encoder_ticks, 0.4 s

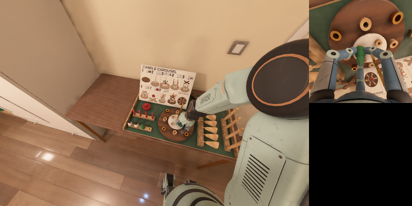R joints -14 25 127 14 13 -46, 383 124 89, 12 12 -99, 68 72 17, 20, tips 0 -18 145, 15 9 146, -16 9 146. Torso joints 282. Base. Camera 43 228 743, 57 15 -81, 25 -97 0
1886,2327,3497,2203,2194,1530,20,0,-18,145,15,9,146,-16,9,146,282,0,0,2048

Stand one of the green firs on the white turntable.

1888,2334,3497,2233,2187,1510,6,0,-17,145,14,8,146,-14,8,146,282,0,0,2048
